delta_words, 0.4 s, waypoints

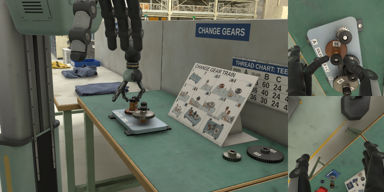R -54 28 404, 0 100 0, 31 0 95, 126, tips 0 -75 145, 23 74 147, 0 74 147, -23 74 147. L -50 345 1294, 0 100 0, 100 0 6, 33, tips 0 27 145, 23 -88 141, 0 -24 147, -23 -87 141. Base. Camera 450, 0 25 97, 100 -2 0

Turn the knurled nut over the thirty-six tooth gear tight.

R right 0 tipaway 0 L right 1 near 1 ccw 53 close 1t500499500i500485488m500501500r500484487 B500500500
